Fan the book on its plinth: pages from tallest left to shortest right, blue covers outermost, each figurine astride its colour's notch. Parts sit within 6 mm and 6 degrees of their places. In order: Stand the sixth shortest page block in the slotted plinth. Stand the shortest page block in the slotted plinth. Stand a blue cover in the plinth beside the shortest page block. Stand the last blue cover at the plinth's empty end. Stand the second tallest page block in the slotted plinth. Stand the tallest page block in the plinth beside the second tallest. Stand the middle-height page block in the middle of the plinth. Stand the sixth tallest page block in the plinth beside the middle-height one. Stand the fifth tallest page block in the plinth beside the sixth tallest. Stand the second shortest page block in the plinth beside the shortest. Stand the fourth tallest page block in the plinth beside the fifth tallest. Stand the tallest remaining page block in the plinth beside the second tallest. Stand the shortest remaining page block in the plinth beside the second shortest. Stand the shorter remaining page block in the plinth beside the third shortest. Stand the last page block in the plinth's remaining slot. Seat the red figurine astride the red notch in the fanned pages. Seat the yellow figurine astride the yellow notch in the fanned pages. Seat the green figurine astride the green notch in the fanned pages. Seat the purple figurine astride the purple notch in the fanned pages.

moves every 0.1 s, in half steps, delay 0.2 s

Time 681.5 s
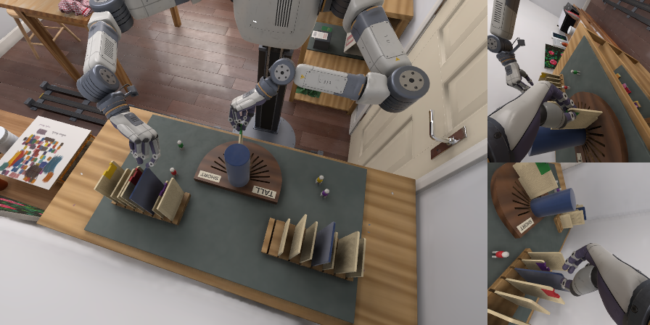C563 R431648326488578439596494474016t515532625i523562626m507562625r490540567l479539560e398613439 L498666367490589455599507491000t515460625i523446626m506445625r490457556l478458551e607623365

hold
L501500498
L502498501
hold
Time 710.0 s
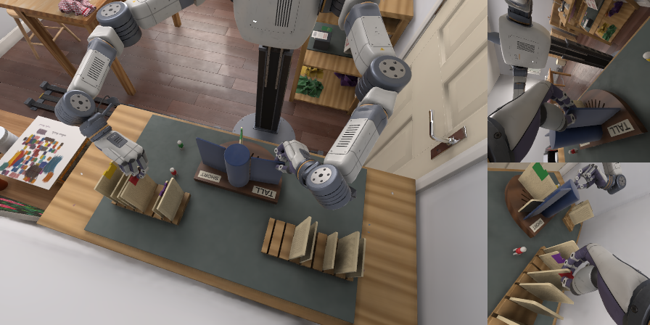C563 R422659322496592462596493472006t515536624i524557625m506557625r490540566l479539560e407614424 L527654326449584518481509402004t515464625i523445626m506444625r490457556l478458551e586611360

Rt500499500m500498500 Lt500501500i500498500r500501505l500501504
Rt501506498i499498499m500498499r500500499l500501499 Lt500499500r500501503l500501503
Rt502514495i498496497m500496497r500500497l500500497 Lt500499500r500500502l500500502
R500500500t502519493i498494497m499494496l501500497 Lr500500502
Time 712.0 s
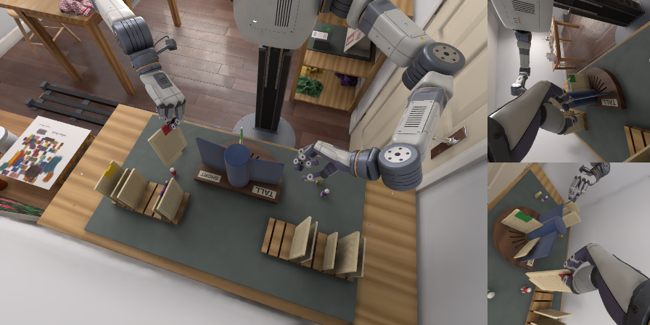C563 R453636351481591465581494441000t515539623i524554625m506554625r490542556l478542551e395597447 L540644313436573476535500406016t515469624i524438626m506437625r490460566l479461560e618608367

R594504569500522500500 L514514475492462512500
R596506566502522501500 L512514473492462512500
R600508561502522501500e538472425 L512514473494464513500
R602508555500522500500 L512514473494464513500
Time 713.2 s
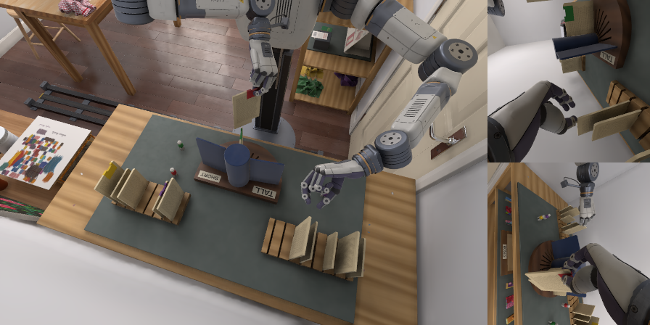C563 R514641382466591476547495412000t515539623i524554625m506554625r490543556l478542551e433585404 L547651296461552424590506457016t515469624i524438626m506437625r490460566l479461560e639617382

R565516411500514500500e577516474 L498504496499494502500
R550518398498514499500e558534478 L497500497499498502500
R534520389497514500500e544556479
R524522389499512502500e534572482
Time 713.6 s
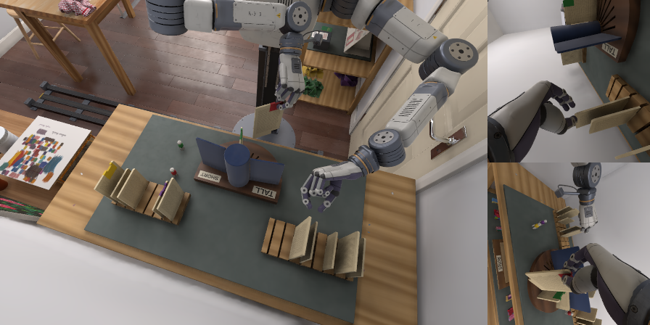C563 R529643371462590480538496408000t515539623i524554625m506554625r490543556l478542551e456585395 L547652294466550420593508465016t515469624i524438626m506437625r490460566l479461560e639617382

R509524397499512502500e527564486
R498526412499510502500
R490520434497508500500e508534496
R489514457497506500500e501534498
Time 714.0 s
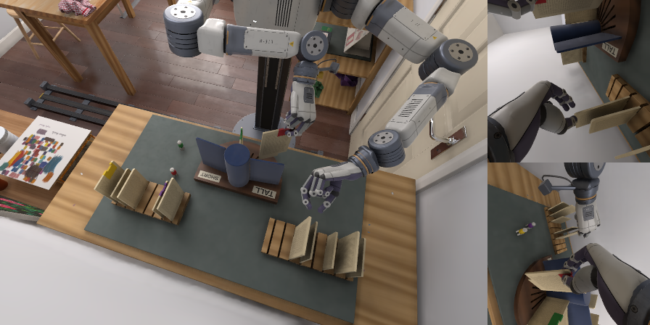C563 R535648348459590485527496404000t515539623i524554625m506554625r490543556l478542551e464597391 L547652294466550420594508466016t515469624i524438626m506437625r490460566l479461560e639617382

R491508477e498530499
Re497510500
hold
hold
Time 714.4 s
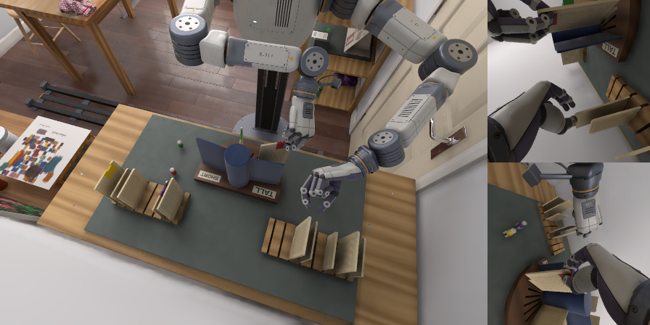C563 R533651340458590485524495403000t515539623i524554625m506554625r490543556l478542551e466604391 L547652294466550420594508466016t515469624i524438626m506437625r490460566l479461560e639617382

hold
hold
R493504499497498503500
R487508500498498506500
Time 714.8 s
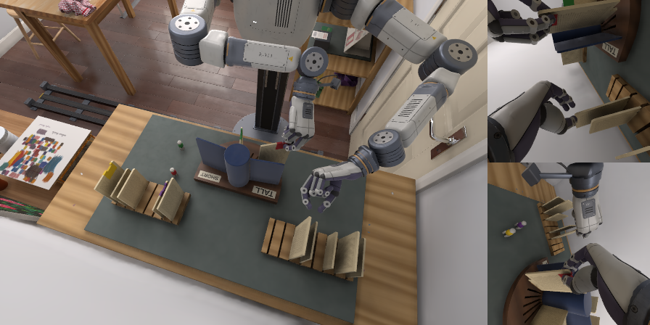C563 R533651340458590485524495403000t515539623i524554625m506554625r490543556l478542551e466604391 L547652294466550420594508466016t515469624i524438626m506437625r490460566l479461560e639617382

R483510499496498507500
R484508497496498507500
R488508498498498506500
R493510499499498504500e493518499
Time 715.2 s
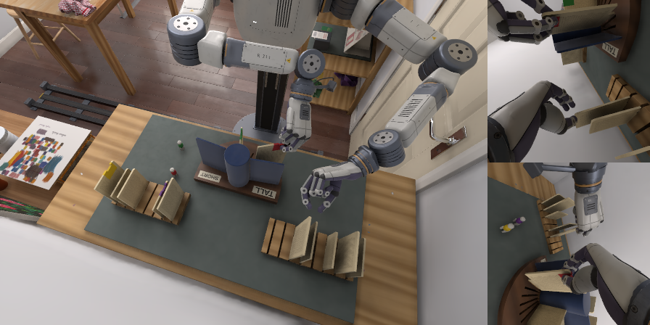C563 R530652340455588482526494404000t515539623i524554625m506554625r490543556l478542551e465604391 L547652294466550420594508466016t515469624i524438626m506437625r490460566l479461560e639617382

R496516499e497530500
R500520500e500532500
R504516501e499522502
R506506502501500496500
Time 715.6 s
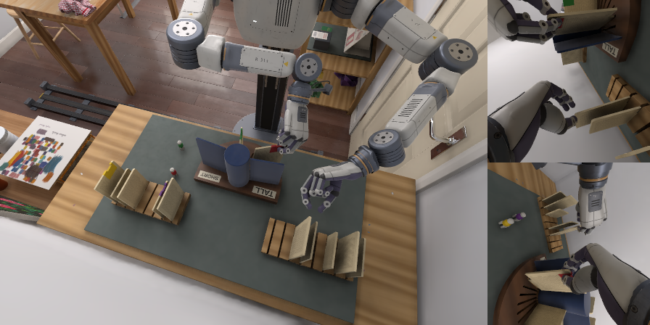C563 R529655340453586481527494404000t515539623i524554625m506554625r490543556l478542551e464607391 L547652294466550420594508466016t515469624i524438626m506437625r490460566l479461560e639617382

R488498498502500486500
R470496495504500477500
R470496495504500483500
R486498498502500491500
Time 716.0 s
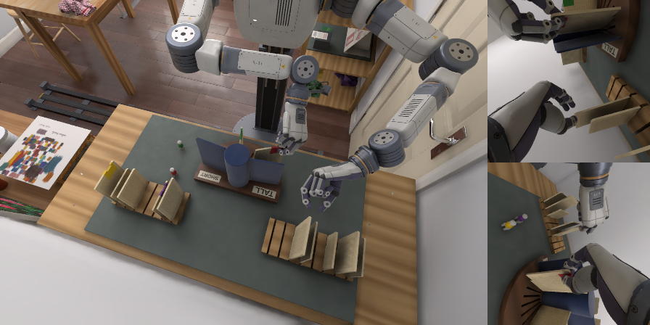C563 R528656339459589482526493404000t515539623i524554625m506554625r490543556l478542551e462610391 L547652294466550420593508466016t515469624i524438626m506437625r490460566l479461560e639617382

R500500500
hold
Rt501514495
hold
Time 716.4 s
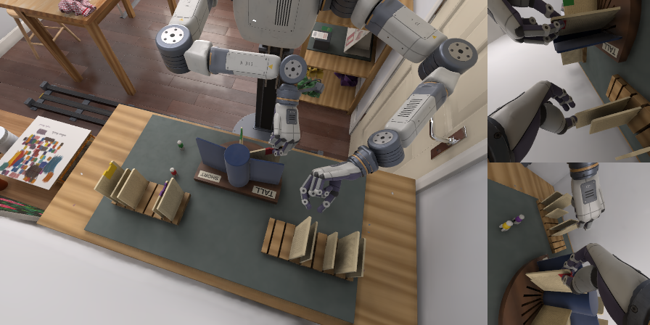C563 R526656339464592483526493404000t515539623i524554625m506554625r490543556l478542551e456612393 L547652294466550420594508466016t515469624i524438626m506437625r490460566l479461560e639617382

hold
hold
R500506500500500503500 L491512482
R503512500 L483522467500500497500
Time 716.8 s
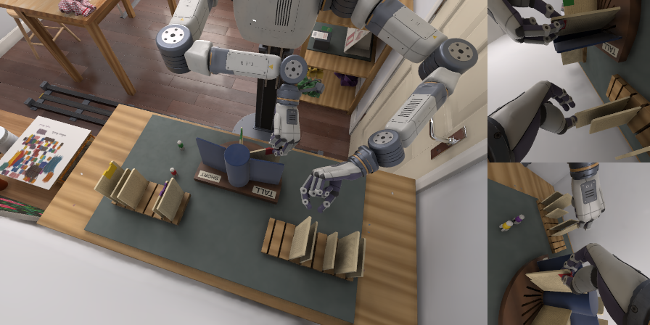C563 R526656339464592483526493404000t515539624i524554625m506554625r490543556l478542551e456612393 L547652294466550420594508466016t515469624i524438626m506437625r490460566l479461560e639617382

R501516498500500503500 L480526465
R498512499 L485518471
L492510485
R500500503
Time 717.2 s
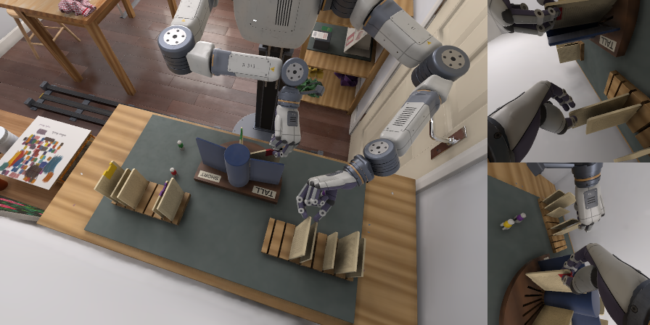C563 R526658339463591483526493404000t515539624i524554625m506554625r490543556l478542551e456612393 L544656288467550420594507465016t515469624i524438626m506437625r490460566l479461560e635619379

hold
Rt500511496i499494498m499494497 Lt500495500i500506500m500505500
Rt500504499i500498499m500498499
Rt500499500i500501500m500501500 Lt500495500i500507499m500505500
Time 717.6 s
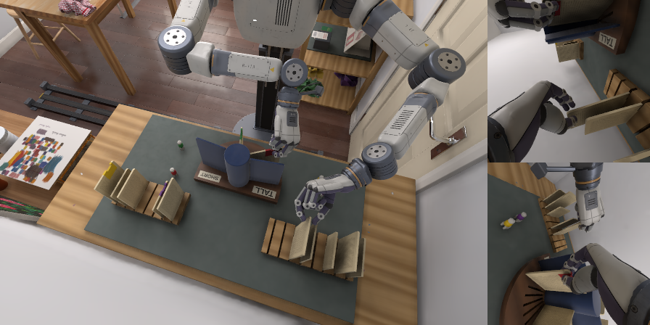C563 R526658339463591483526493404000t515539624i524554625m506554625r490543556l478542551e456613393 L543656287467550420594507465016t515469624i524438626m506437625r490460566l479461560e633620377

R500500500t500497500i500503500m500503500 Lt500495500i500507499m500505500
Rt500496500i500504500m500504500 Lt500496500i500506500m500505500
Lt500501500i500501500m500505500
Rt500499500i500504500m500504500r500499502l500499501 Lt500496499i499503499m500501499
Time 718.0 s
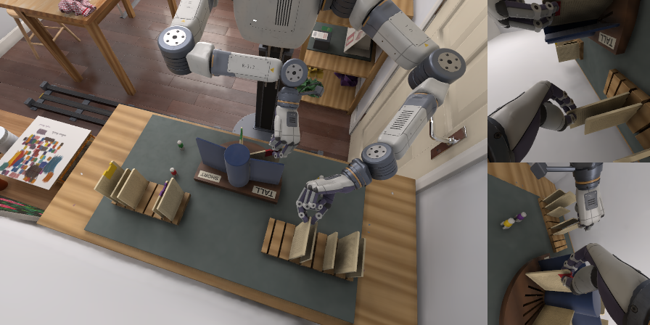C563 R526658339463591483526493404005t515536624i524556625m506556625r490543556l478542551e456613393 L543657287467550420594507466003t515463625i524446626m506444625r490460566l479461560e633620378

Rt500499500r500496504l501497503 Lt501489496i498506497m500503498r500499498l500499498
Rr500499505l500498505 Lt502481493i498507496m500506496r500500497l500500497
Rr500499503 Lt502479492i498507496l501500497
Rr500500506l500500502 L501498498i498509496m499507497r500500497l501500497
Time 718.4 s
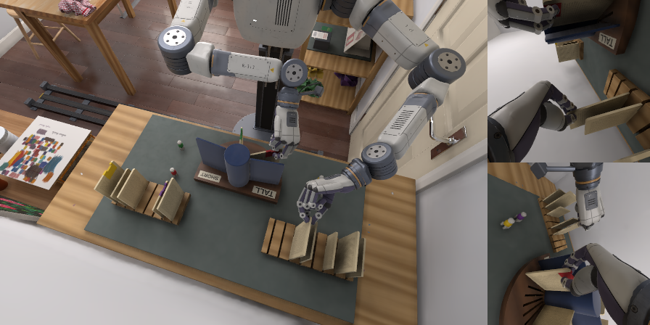C563 R526659339463591483526493404011t515534624i524560625m506560625r490541558l479539553e456613393 L543657287467550420594507466001t515464625i523448626m506447625r490460565l479461559e633620378

R504492501l501500502 L500490500i498510496r500500497
R507480504r500499505 L502482501t502482494i498511496l500500498
R513466506r500500502 L502470501m499508496r500500497l500500498
R513454509500498500500t500498500i500502500m500502500l500500502 L503460503
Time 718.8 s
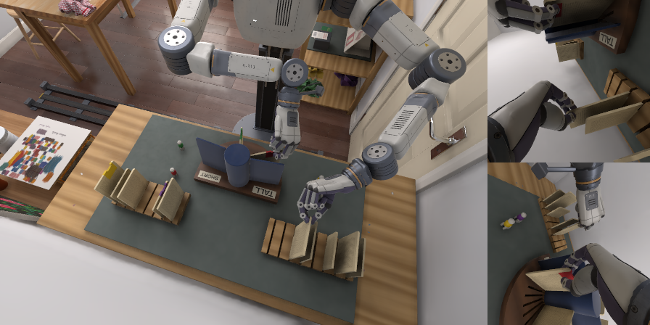C563 R526658339463591483526493404012t515534624i524560625m506560625r490540564l479539557e457613393 L543656287467550420594507466000t515462624i524447626m506447625r490460561l479461556e633620377

R493444505500490500500e482464503 L502446507499506502500r500499497l500499498e506486500
R463438500500482500500l500500502 L504438517499514502500e513478506
R426446495500474500500 L513432532499524502500e519478511
R402460495501470498500 L523430543497532500500t502481493r500499498l500499498
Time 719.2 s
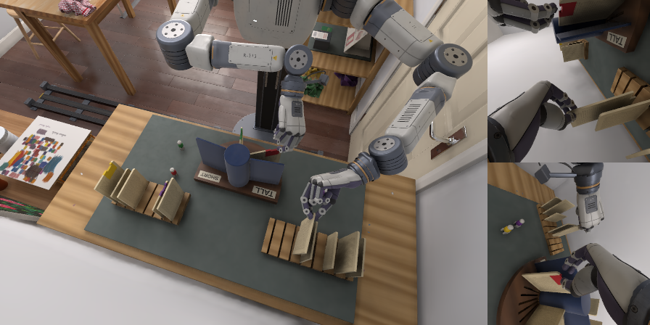C563 R527648340463591482530493405015t515532624i524562625m506562625r490540566l479539559e457608392 L544647288464549421593507463000t515462625i525448626m506447625r490460558l479460553e634617378

R390480496503472500500 L535446551497536500500
R390492493502472501500 L547466553497538500500
R391502492500474500500 L554482554499538502500r499498499l500499499
R390506493501474498500e402512572 L558490552499538502500
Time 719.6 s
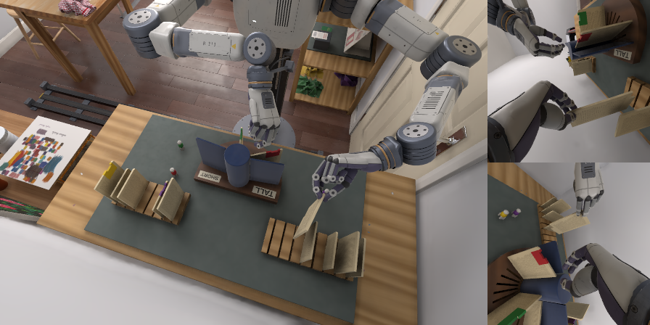C563 R507641339468591476548494413016t515532624i524562625m506562625r490540566l479539559e436605400 L548635297448548429583507444000t515462625i525448626m506447625r490459556l478459551e639614381

R389508495501476498500e413508575 L557498554499538502500e516522519
R386510495501476498500e422506576 L558502555497540500500e511530518
R387512494502476501500 L561508555497538500500e508534515
R389512492502476501500 L560508553499538502500e505526510
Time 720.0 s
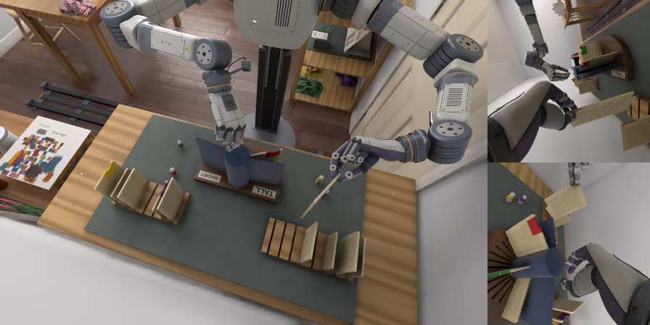C563 R485642337473592471563494423016t515532624i524562625m506562625r490540566l479539559e416607413 L559633309431547445565506424000t515462625i525448626m506447625r490457556l478458551e643616386

R390512493500474500500 L553512552500538500500e501528508
R390512493501474498500 L545514552500538500500e497522503
R389514492500476500500 L534518550498538499500
R389516492502476501500 L524520546497538500500
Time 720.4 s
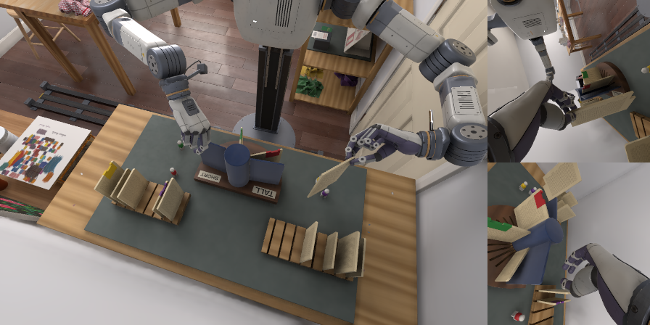C563 R463645335479592467576494435016t515532624i524562625m506562625r490540566l479539559e404609428 L570634320419546463543505410000t515462625i525448626m506447625r490457556l478458551e645621389

R390518491502474501500 L513518537499532502500
R390518491500474500500 L506516526500524500500
R391522489500472500500 L502510513500512500500
R394526489502472501500 L499504504
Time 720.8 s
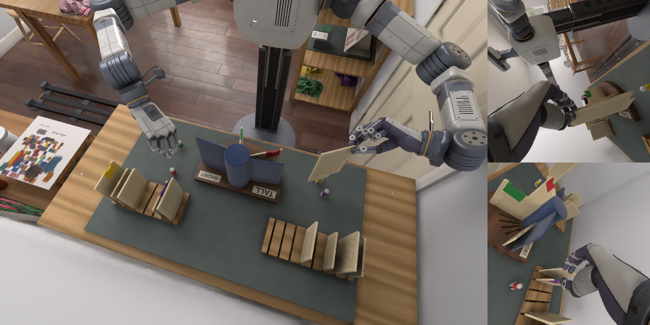C563 R441648333485592464586495449016t515532624i524562625m506562625r490540566l479539559e399612436 L574637330412545483521504402000t515462625i525448626m506447625r490457556l478458551e644624388

R409530486502474501500
R428530486500478500500
R449528489500482500500
R465522491500488503500
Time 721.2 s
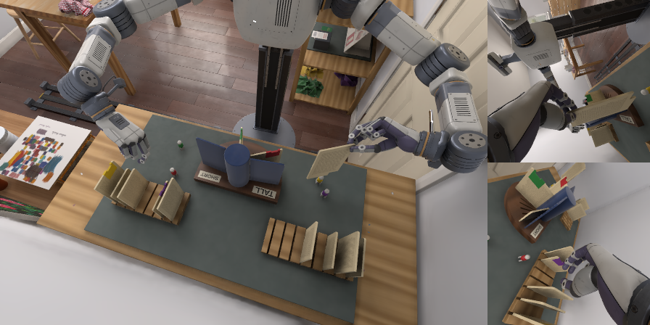C563 R421653331492592463593494465016t515532624i524562625m506562625r490540566l479539559e400616435 L574638331412545486518504402000t515462625i525448626m506447625r490457556l478458551e643624388

R484512494500494503500
hold
hold
R500500500500500500500
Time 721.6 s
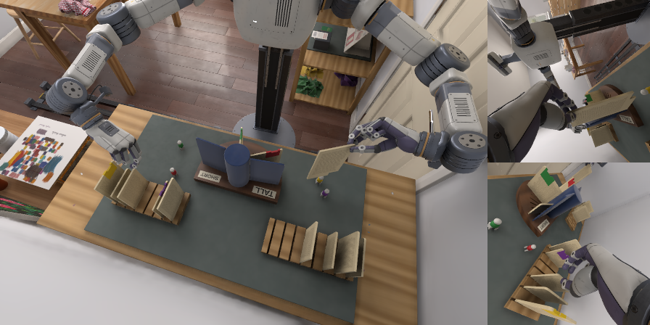C563 R415657329494592462596495472016t515532624i524562625m506562625r490540566l479539559e403618431 L574638331412545486518504402000t515462625i525448626m506447625r490457556l478458551e643624388

R500500500
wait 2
L482508503500508503500
L464516506502516504500
L440526506503522505500
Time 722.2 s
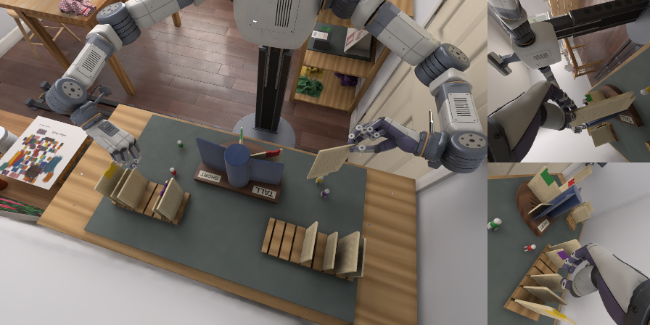C563 R415657329494592462596495472016t515532624i524562625m506562625r490540566l479539559e403618431 L574638331412545486518504402000t515462625i525448626m506447625r490457556l478458551e643624388

L427528506502522507500t503481493i496511495m500509495e450522463
L415530504500516506500e449520464
L415524504500510503500e452518470
L421522504500506500500e455518475
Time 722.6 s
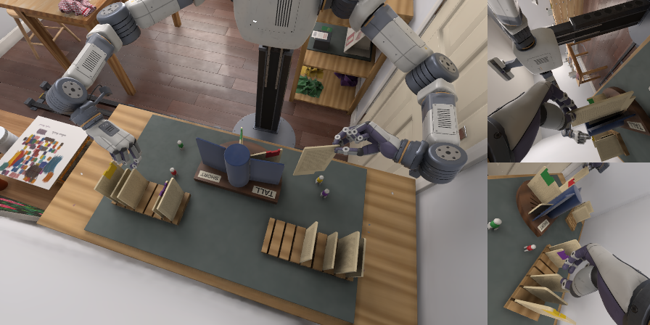C563 R415657329494592462596495472016t515532624i524562625m506562625r490540566l479539559e403618431 L563643332409542498505506400000t515462625i524448626m506447625r490457556l478458551e635628382

L429518503500504500500e462516480
L448512500
L466508500
L484504500
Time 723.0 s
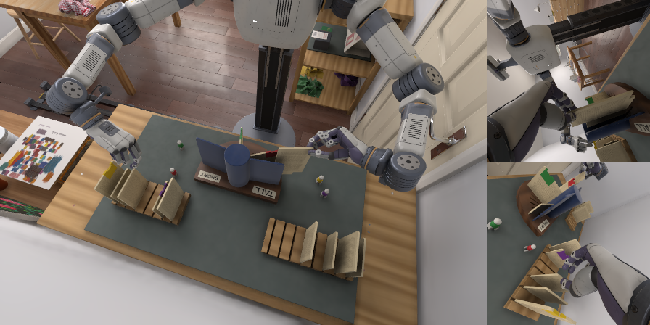C563 R415657329494592462596495472016t515532624i524562625m506562625r490540566l479539559e403618431 L547647333409541503499506400000t515462625i523448626m506447625r490457556l478458551e626632376

hold
hold
hold
hold
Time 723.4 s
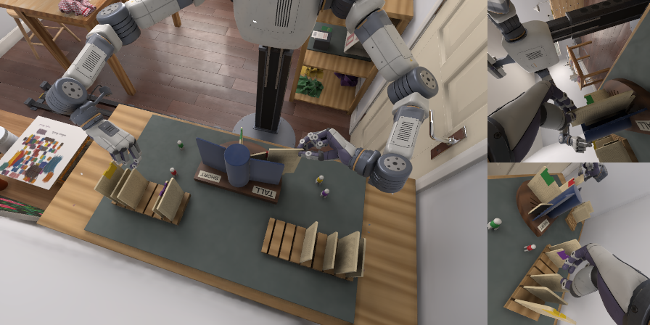C563 R415657329494592462596495472016t515532624i524562625m506562625r490540566l479539559e403618431 L543648333409541503499506400000t515462625i523448626m506447625r490457556l478458551e624633375

L490502499499500504500i498510496
L479506500499500507500
L470508501499500507500
L467508501499498507500
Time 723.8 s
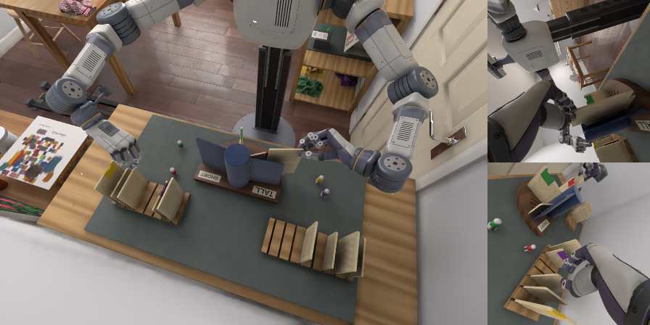C563 R415657329494592462596495472016t515532624i524562625m506562625r490540566l479539559e403618431 L542648333408540503499506400000t515462625i523448626m506447625r490457556l478458551e624633375

L470508501499498507500e482522500
L479506500499498507500e483524501
L484506500
L490508499500500503500
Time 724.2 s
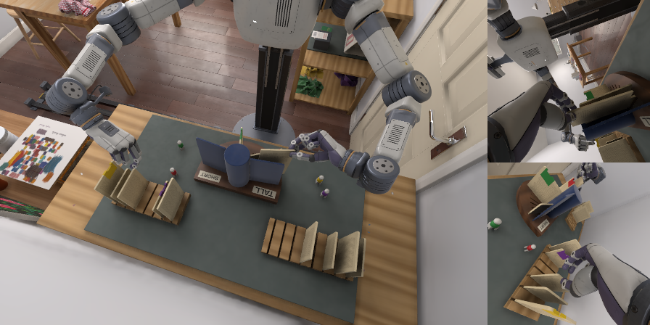C563 R415657329494592462596495472016t515532624i524562625m506562625r490540566l479539559e403618431 L536650333407536502499505400000t515462625i524448626m507447625r490457556l478458551e620637375

L494514500
L499520502
L506516500
L507506498498500496500
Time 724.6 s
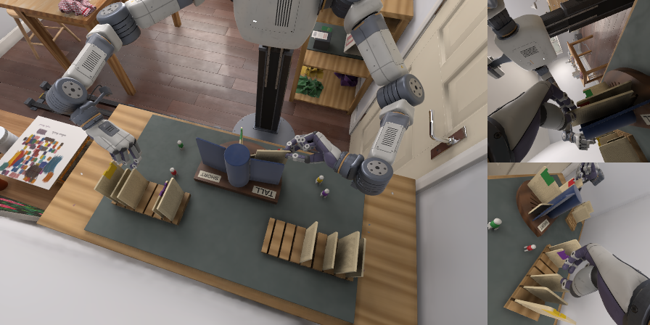C563 R415657329494592462596495472016t515532624i524562625m506562625r490540566l479539559e403618431 L534652333406533502499505400000t515462625i524448626m507447625r490457556l478458551e618639375

L488496498499500486500
L469492500499500476500
L470492501500500482500
L486498501
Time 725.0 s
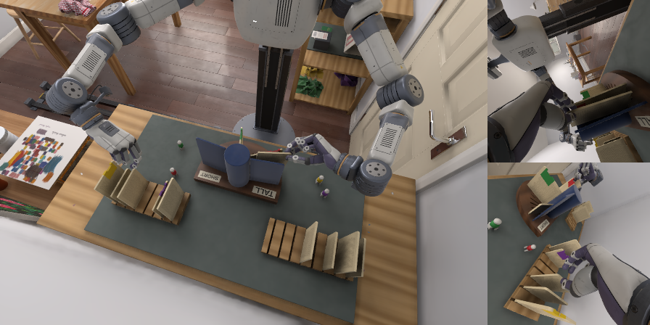C563 R415657329494592462596495472016t515532624i524562625m506562625r490540566l479539559e403618431 L534654333407536502500504400000t515462625i524448626m506447625r490457556l478458551e618639375

hold
L503500500
hold
hold
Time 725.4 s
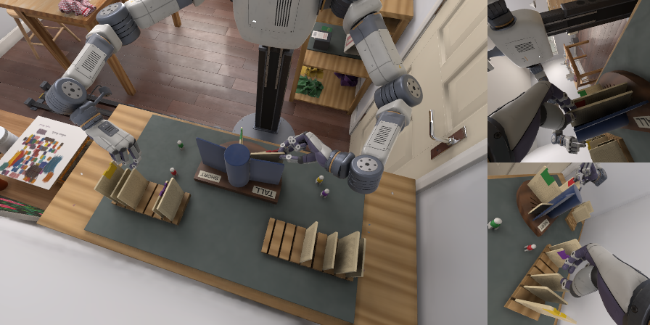C563 R415657329494592462596495472016t515532624i524562625m506562625r490540566l479539559e403618431 L530653333410544502500505400000t515462625i524448626m507447625r490457556l478458551e615637373

hold
hold
hold
hold
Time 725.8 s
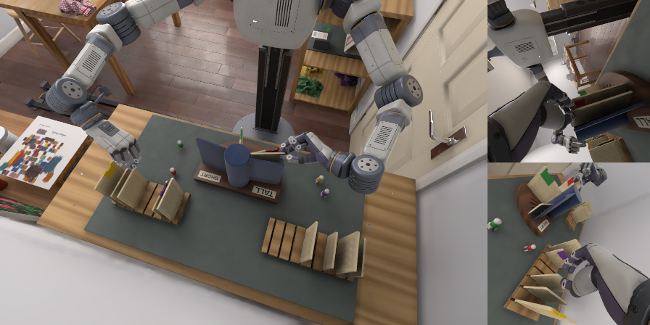C563 R415657329494592462596495472016t515532624i524562625m506562625r490540566l479539559e403618431 L530653333410544502500505400000t515462625i524448626m506447625r490457556l478458551e615637373

R499522492 L500508500
R499542483e512508479 L500514500500500503500
R500546482502498501500 L500516500
R499530486 L500510500
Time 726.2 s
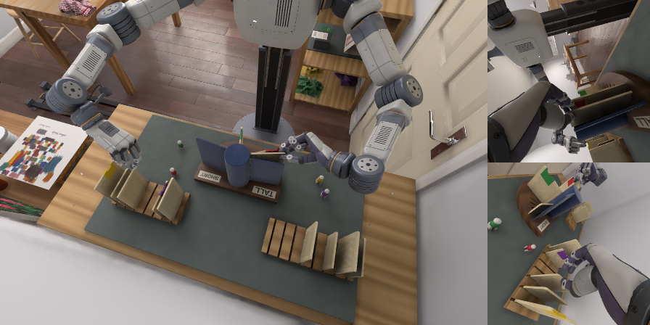C563 R415658329494592462596495472016t515532624i524562625m506562625r490540566l479539559e404619430 L530653333410544502500504400000t515462625i524448626m506447625r490457556l478458551e615637373

R500516494 L500504500
R498506499
R500500500
Rt500504500i500495500m500496500 L500500500t503486495i498508497m499507496
